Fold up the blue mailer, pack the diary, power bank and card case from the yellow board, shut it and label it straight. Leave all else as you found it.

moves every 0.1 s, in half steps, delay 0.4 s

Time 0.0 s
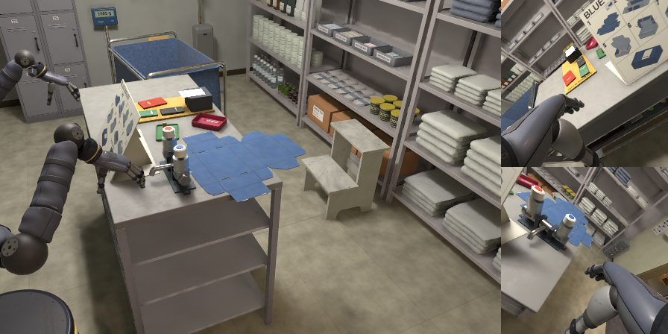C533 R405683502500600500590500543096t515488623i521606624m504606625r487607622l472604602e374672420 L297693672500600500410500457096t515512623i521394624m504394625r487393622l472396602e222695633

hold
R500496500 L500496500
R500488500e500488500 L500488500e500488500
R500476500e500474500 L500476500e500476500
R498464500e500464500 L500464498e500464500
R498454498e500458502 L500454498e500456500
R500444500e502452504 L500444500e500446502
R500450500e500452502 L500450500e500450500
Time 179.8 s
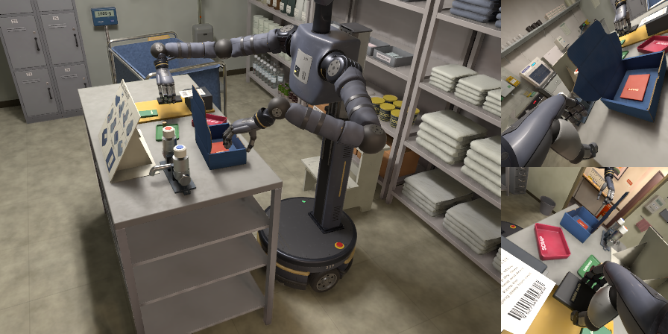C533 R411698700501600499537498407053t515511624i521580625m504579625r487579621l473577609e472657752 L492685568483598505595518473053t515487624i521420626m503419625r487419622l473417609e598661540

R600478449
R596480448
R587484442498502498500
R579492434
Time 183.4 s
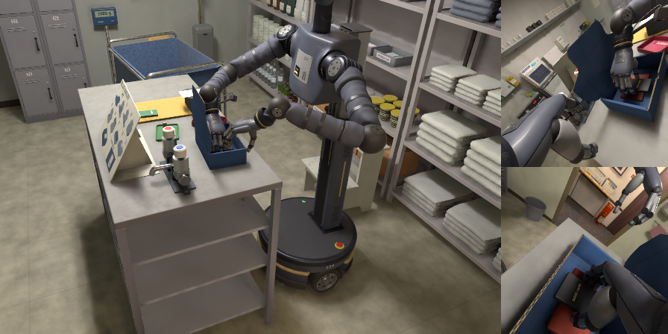C533 R471717620501600499533499406065t514507624i521586625m504586626r488586622l473586610e475677720 L492685568483598505595518473053t515487624i521420626m503419625r487419622l473417609e598661540

R500466500t501500500
R498436502t500502500
R498414508t500503500e478458505
R495414532
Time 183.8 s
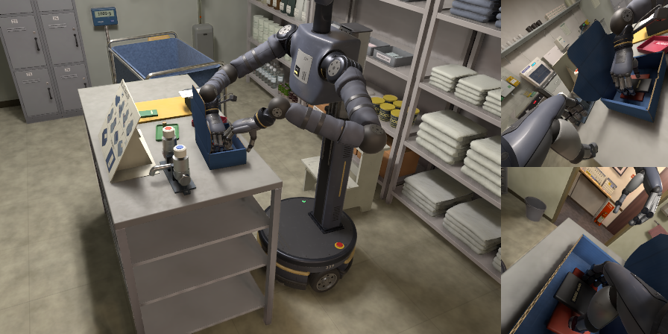C533 R471717620501600499533499406072t515502624i521588625m504589625r488589622l473591609e475677720 L492685568483598505595518473053t515487624i521420626m503419625r487419622l473417609e598661540

R491436568
R488458585
R490470579
R492480552
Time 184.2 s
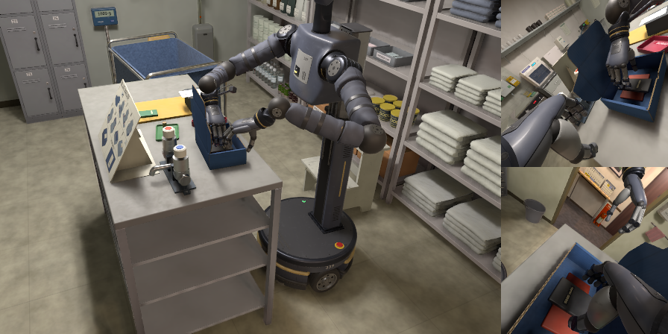C533 R471703622500600498533498406070t515504624i521589625m504589625r488589622l473591609e471670722 L492685568483598505595518473053t515487624i521420626m503419625r487419622l473417609e598661540

R497492522
hold
hold
hold
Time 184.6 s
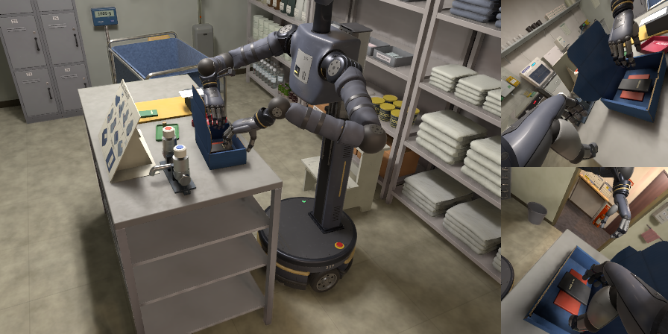C533 R469694638500600498533498406069t515504624i521589625m504589625r488589622l473591609e471667736 L492685568483598505595518473053t515487624i521420626m503419625r487419622l473417609e598661540

R493500524500506500500t500492500i500508500m500508500r499509500l500507498
R484500549500512500500t500485499i500516499m500516500r500515500l500512495
R476500577500520500500t500485499i500516499m500516500l499512494
R470500597500526500500r500508500l499508496
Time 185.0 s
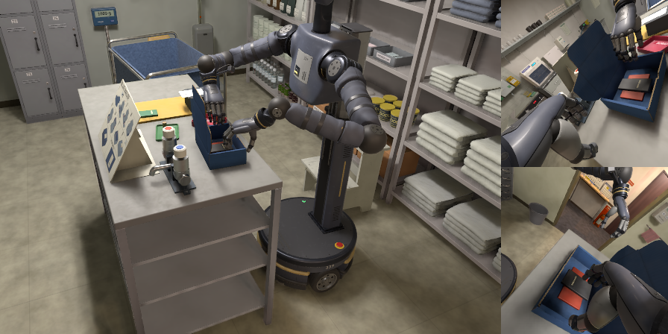C533 R469694639501600498533498406069t515504624i521589625m504589625r488589622l473591609e471667736 L492685568483598505595518473053t515487624i521420626m503419625r487419622l473417609e598661540

R467500608500528500500r500505500
R465498608500528500500
R463498600500528500500e542468594
R460500590500530500500
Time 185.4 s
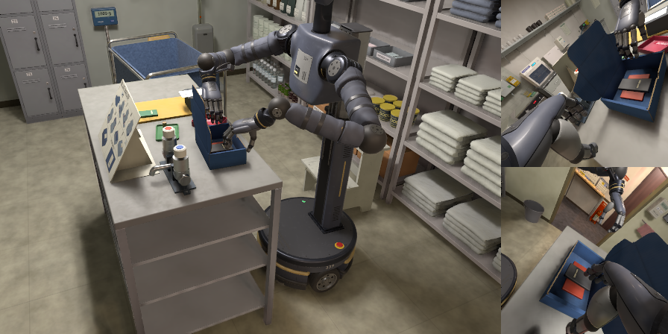C533 R465694651500600498523498403096t515490623i522605624m504604626r488603622l472602603e475666752 L492685568483598505595518473053t515487624i521420626m503419625r487419622l473417609e598661540

R451500576502532500500
R441500561502534500500
R430500541500536500500
R423500528500538500500
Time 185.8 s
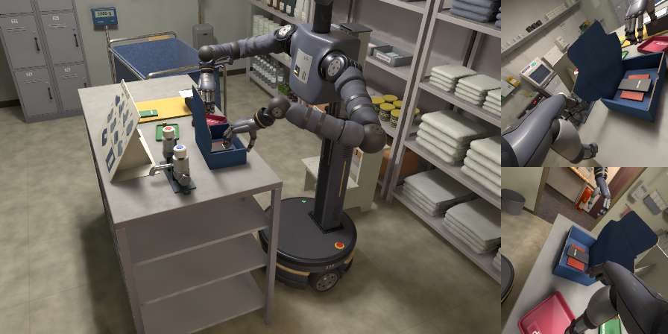C533 R457693673500600498502498400096t515488623i522606624m504606626r488607622l472605602e485661772 L492685568483598505595518473053t515487624i521420626m503419625r487419622l473417609e598661540

R419500520500538500500
R417498516500538500500
R417498514500540500500
R417498514500540502500
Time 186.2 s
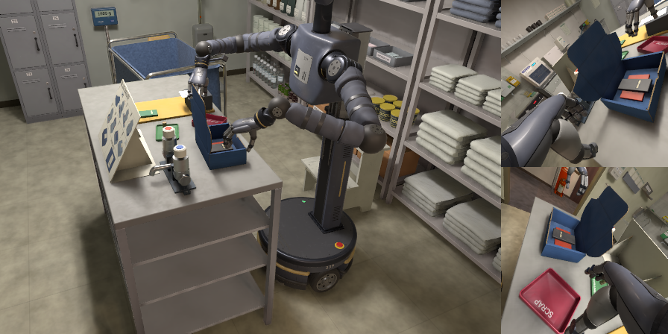C533 R444694685500600498476498403096t515488623i522606624m504606626r488607622l472604602e488658777 L492685568483598505595518473053t515487624i521420626m503419625r487419622l473417609e598661540

R417500516500540502500
R417500516500540502500
R417500516502538502500
R419500514502538500500
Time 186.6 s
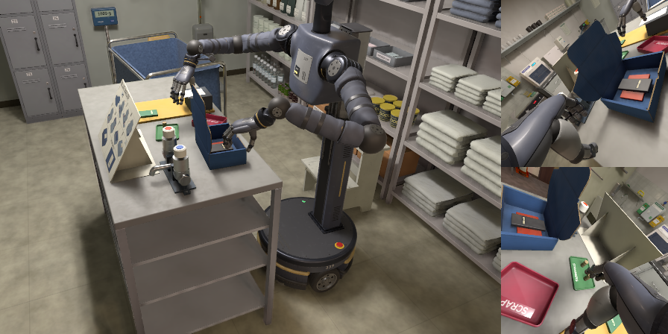C533 R426693689500600498449498414096t515488623i522606624m504606626r488607622l472604602e484659772 L492685568483598505595518473053t515487624i521420626m503419625r487419622l473417609e598661540

R419498514500540500500
R417498516500540502500
R419500516500538502500e474490455
R423504514502536502500
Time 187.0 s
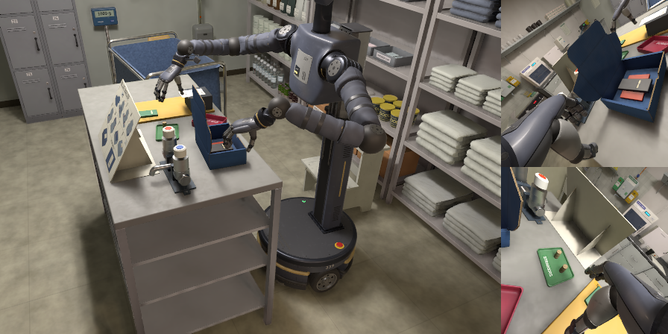C533 R408693692499600499427499432096t515488623i522606624m504606626r488607622l472604602e479660765 L492685568483598505595518473053t515487624i521420626m503419625r487419622l473417609e598661540

R434518511502532502500
R450538508500524502500
R470560505500514502500
R486576503500506500500
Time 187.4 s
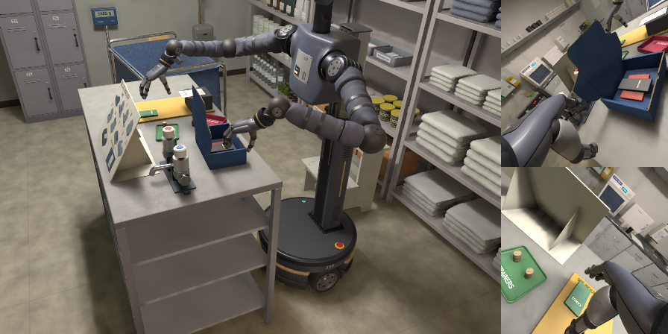C533 R391693696499600499410499456096t515488623i522606624m504606626r488607622l472604602e474658755 L492685568483598505595518473053t515487624i521420626m503419625r487419622l473417609e598661541

R496570500
R500552498
R500528500
hold
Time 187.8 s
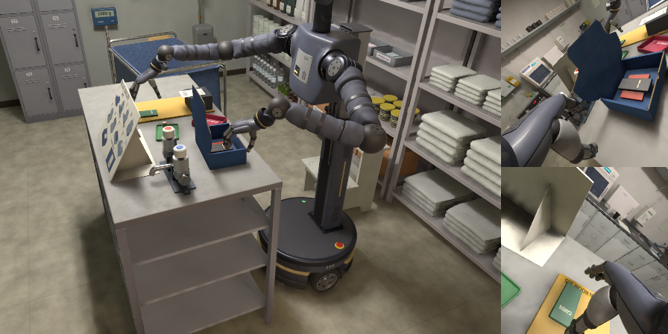C533 R381703697499600499404499470096t515488623i522606624m504606626r488607622l472604602e472662749 L492685568483598505595518473053t515487624i521420626m503419625r487419622l473417609e598661541

hold
hold
hold
R500512502
